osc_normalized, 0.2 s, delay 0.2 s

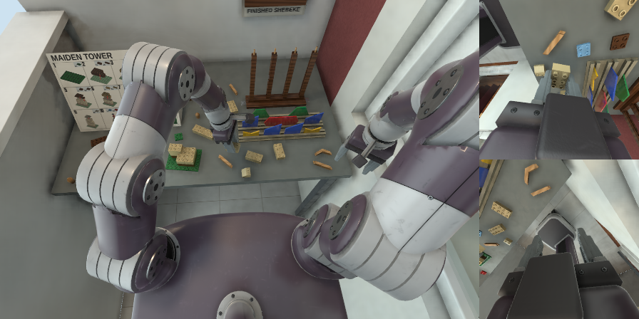R 281 -343 219, 1 0 -100, -58 -82 0, 71. L 431 -4 101, -6 -21 -98, 96 -29 0, 30. Base. Camera 6 -5 787, 47 -3 -88, -6 -100 0

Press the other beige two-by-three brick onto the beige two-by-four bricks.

[-0.001, 0.002, 0.000, 0.000, 0.000, 0.000, -0.50, 0.033, 0.312, 0.013, -0.002, -0.002, 0.075, 0.99, 0.000, 0.000, 0.000]
